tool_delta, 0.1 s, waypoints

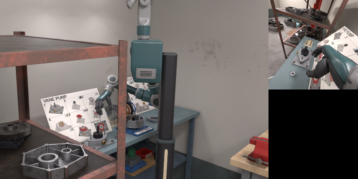R -161 551 1722, 19 92 -35, -71 -12 -69, 59, tips 15 10 124, 23 84 126, 6 83 125, -10 40 66, -21 39 59. Base. Camera 706, 1 23 97, 100 -3 0

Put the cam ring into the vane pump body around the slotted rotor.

R471390474487471490501t500499500i500501500m500501500r500500500l500500499 B500500500
